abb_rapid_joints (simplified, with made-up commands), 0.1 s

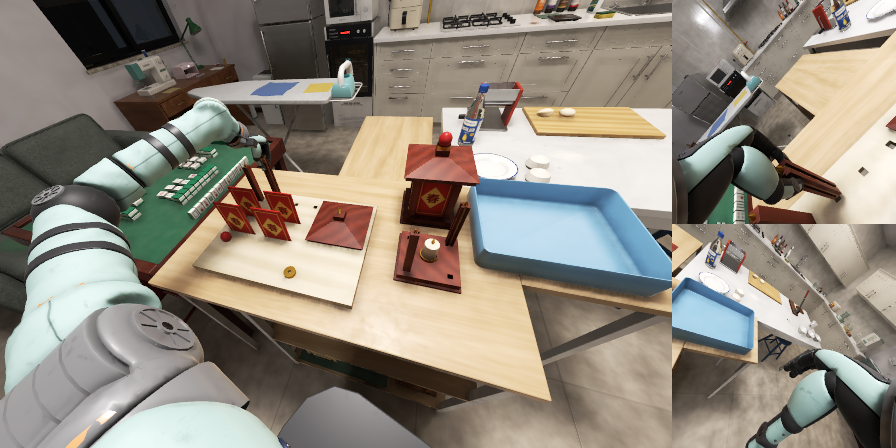R joints 141 109 -90 135 -127 119 -146, 379 -321 360, 0 0 -100, 92 -40 0, 81, tips 13 -10 103, 18 89 104, 3 90 105. L joints 27 91 -9 83 98 -71 39, 530 573 174, 0 -1 -100, -96 -27 0, 6, tips 13 -24 104, 14 -48 106, 6 -37 58. Torso joints 189. Base. Head 33 38. Camera 165 48 527, 53 43 -73, 53 -84 -10
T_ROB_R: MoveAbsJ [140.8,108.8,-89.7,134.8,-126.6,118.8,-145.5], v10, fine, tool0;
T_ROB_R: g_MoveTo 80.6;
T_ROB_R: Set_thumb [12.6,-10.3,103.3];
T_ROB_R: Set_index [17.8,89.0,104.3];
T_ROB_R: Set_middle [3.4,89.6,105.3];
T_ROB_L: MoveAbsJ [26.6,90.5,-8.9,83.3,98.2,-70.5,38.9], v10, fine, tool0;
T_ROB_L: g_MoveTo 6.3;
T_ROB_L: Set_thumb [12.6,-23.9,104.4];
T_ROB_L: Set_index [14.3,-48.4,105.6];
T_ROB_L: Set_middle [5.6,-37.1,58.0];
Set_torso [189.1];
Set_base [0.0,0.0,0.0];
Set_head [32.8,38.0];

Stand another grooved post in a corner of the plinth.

T_ROB_R: MoveAbsJ [140.7,108.8,-89.8,134.7,-126.6,118.7,-145.5], v10, fine, tool0;
T_ROB_L: MoveAbsJ [35.0,89.8,-13.0,86.3,97.4,-76.8,46.1], v400, fine, tool0;
T_ROB_L: g_MoveTo 0.0;
T_ROB_L: Set_thumb [14.7,-40.0,99.6];
T_ROB_L: Set_index [16.3,-33.0,99.5];
T_ROB_L: Set_middle [5.6,-37.1,55.9];
Set_head [32.7,37.9];
